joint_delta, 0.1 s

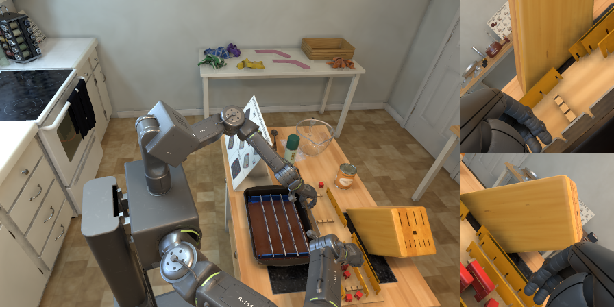R joints 114 62 -122 116 51 -50 70, 561 -254 1063, 17 1 -99, 99 3 17, 13, tips 12 27 104, 20 52 105, 5 52 105, -8 33 55, -18 33 50. L joints 102 20 -121 91 56 -45 78, 610 28 989, 7 -2 -100, -97 25 -7, 6, tips 12 -30 104, 20 -49 105, 5 -49 105, -8 -34 56, -18 -33 50. Torso joints 777. Base. Camera 41 -575 1894, 27 72 -64, 94 -33 3

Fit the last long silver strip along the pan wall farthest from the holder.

Rt500500499i501500500m500500500r500500500l500500499 L488474504356724504277501t500500501i500500500m500500500r500500500l500500500 B500500500
